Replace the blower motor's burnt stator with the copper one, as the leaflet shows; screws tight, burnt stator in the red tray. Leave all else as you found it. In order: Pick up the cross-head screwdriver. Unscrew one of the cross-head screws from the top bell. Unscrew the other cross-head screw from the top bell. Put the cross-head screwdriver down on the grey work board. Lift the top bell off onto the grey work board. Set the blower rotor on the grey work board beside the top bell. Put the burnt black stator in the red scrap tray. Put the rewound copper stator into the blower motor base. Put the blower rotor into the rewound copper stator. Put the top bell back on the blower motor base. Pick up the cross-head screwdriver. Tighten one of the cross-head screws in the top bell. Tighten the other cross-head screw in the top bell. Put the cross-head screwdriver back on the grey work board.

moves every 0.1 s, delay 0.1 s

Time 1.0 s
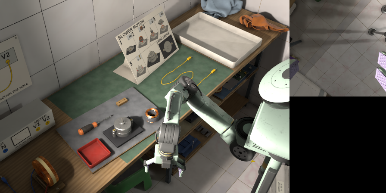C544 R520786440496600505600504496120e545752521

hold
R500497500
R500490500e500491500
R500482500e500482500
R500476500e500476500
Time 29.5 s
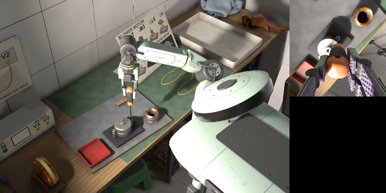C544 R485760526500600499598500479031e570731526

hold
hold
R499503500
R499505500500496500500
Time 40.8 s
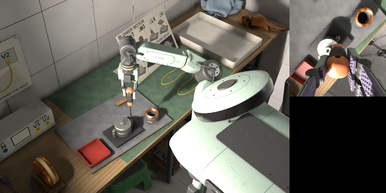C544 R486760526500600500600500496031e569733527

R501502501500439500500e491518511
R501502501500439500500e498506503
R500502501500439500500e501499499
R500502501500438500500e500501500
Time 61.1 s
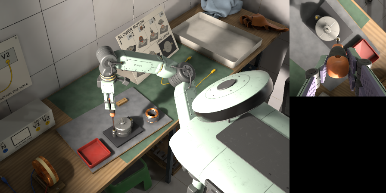C544 R466761511500600500497500400031e542742533

R501497500501545500500
R501499501501558500500e514479490
R501499501500561501500
R501500501500562501500e510484492
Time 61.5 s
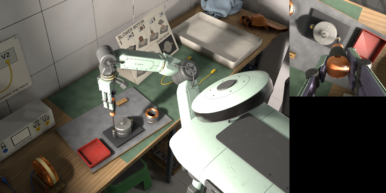C544 R466760511500600500449500414031e546735530

R501499500500560500500e506489494
R501500500500561500500e502497498
R501500500500560500500e499503502
R501500500500561500500e499503502
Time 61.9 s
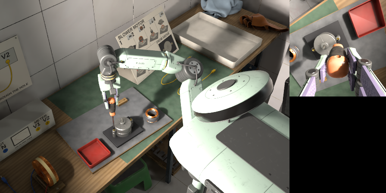C544 R466760511500600501401500484031e549731528

R501500499500561500500e501498499
R501500499500560500500e501498498
R501499499500561500500e501499499
R500499499500561500500e499502501
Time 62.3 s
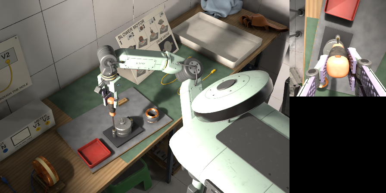C544 R466760511500600501424500565031e549731528

R500500499500561500500e500499500
R500500499500562500500e500500500
R500500499500561500500e499502501
R499500499500561500500e499502501
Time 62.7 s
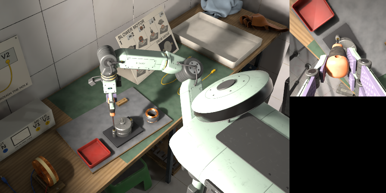C544 R467760510501600500502500600031e549731528

R499500499500561500500e500498499
R499499499500560500500e500498499
R500500500500559500500e498502501
R499500500500561500500e498502501
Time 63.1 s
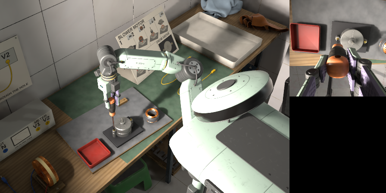C544 R466760510500600500578500563031e549731528

R499500500500557500500e500499499
R499499500500536500500
R500500500
R500500500500503500500
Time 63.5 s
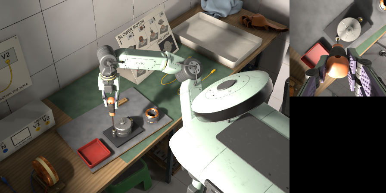C544 R466760510500600499600500494031e549730527

hold
hold
hold
R500500500501500500500
R500503500
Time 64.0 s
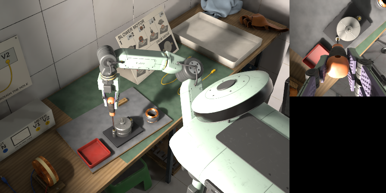C544 R466760510500600499600500491031e549730527

R500505500500496500500
R501504500500476500500
R501502500500454500500e488524514
R500502501500442499500
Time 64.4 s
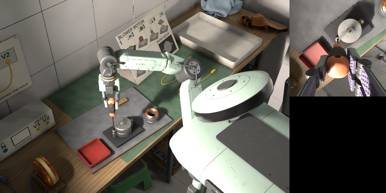C544 R466761510500600500599500513031e549732528

R500502501500439499500e489520510
R501502501500439500500e496511505
R502502501500438500500e501505502
R501502502500438500500e503500500
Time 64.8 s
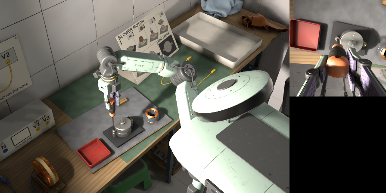C544 R466761510500600501554500584031e544740532

R500502502500439500500e502501501
R500502502500438500500e500502501
R500502501500438500500e501500500
R500502501500439500500e501499500
